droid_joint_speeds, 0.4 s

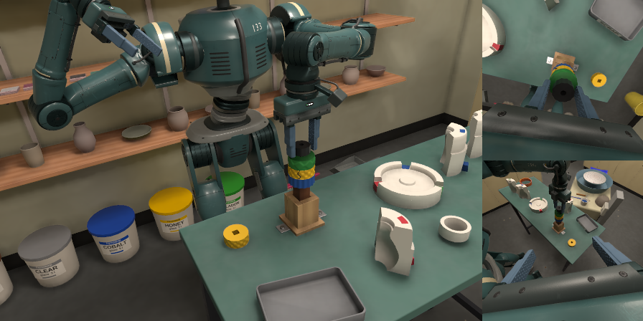R joints 36 70 35 131 -60 103 -4, 284 -288 417, 56 54 -63, 80 -55 24, 110. L joints 94 2 -82 65 -90 99 -113, 512 -33 206, 0 0 -100, 7 -100 0, 47. Torso joints 450. Base. Camera 1102 -405 580, -81 31 -50, 40 91 -8

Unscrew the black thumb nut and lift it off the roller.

[0.00, 0.00, 0.00, 0.00, 0.00, 0.00, 0.00, 0.00, 0.00, 0.02, -0.01, 0.03, 0.00, -0.02, -1.91, 0.57, 0.000, 0.000, 0.000, 0.000]
